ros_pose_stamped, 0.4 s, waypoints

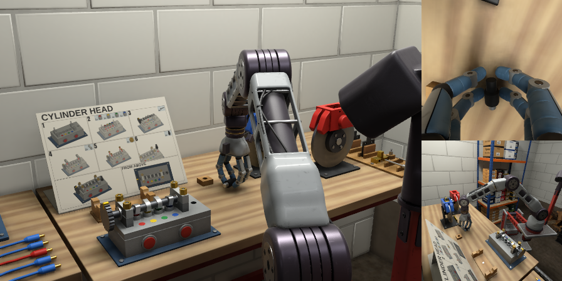R 323 -681 28, 1 -1 -100, -68 73 -1, 12, tips 18 -15 146, 18 13 145, -18 18 147, -18 -19 147. Base. Camera 550 650 591, -11 -95 -30, -99 12 -1
pose: {position: {x: 0.3233, y: -0.6805, z: 0.0276}, orientation: {x: -0.366, y: 0.931, z: -0.005, w: 0.003}}
gripper: {position: 0.0123}
thumb: {thumb_x: 0.0182, thumb_y: -0.0151, thumb_z: 0.1461}
index: {index_x: 0.0184, index_y: 0.0132, index_z: 0.1452}
middle: {middle_x: -0.0184, middle_y: 0.0182, middle_z: 0.1468}
ring: {ring_x: -0.0184, ring_y: -0.0191, ring_z: 0.1473}
base: {forward: 0.0000, left: 0.0000, turn_left: 0.000}

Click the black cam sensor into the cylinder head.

pose: {position: {x: 0.3350, y: -0.6737, z: 0.1093}, orientation: {x: -0.544, y: 0.834, z: -0.064, w: 0.067}}
gripper: {position: 0.0183}
thumb: {thumb_x: 0.0183, thumb_y: -0.0168, thumb_z: 0.1466}
index: {index_x: 0.0184, index_y: 0.0169, index_z: 0.1469}
middle: {middle_x: -0.0184, middle_y: 0.0166, middle_z: 0.1476}
ring: {ring_x: -0.0184, ring_y: -0.0153, ring_z: 0.1467}
base: {forward: 0.0001, left: 0.0001, turn_left: 0.000}
